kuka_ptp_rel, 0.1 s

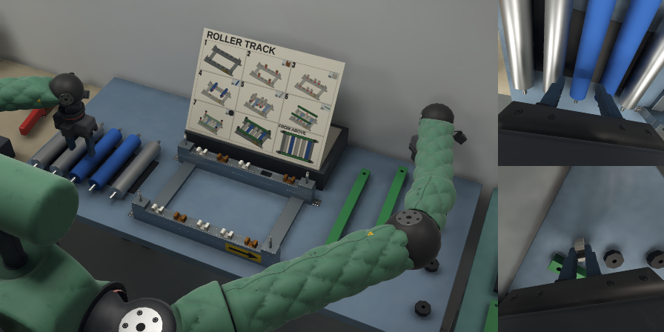R joints 98 46 -111 58 -77 79 -130, 972 -554 36, 0 0 -100, -64 -77 0, 15. L joints 97 69 -97 124 -88 88 -124, 622 345 87, 0 0 -100, 1 -100 0, 57. Torso joints 592. Base. Camera -390 -682 1322, 65 32 -69, 43 -90 -1

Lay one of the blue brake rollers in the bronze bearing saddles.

R: PTP_REL {A1 0.53, A2 0.28, A3 0.08, A4 0.61, A5 -0.09, A6 0.47, A7 0.33}
R: GRIP(0.0)
L: PTP_REL {A1 -0.36, A2 -0.56, A3 -0.02, A4 -0.88, A5 -0.24, A6 -0.26, A7 -0.31}
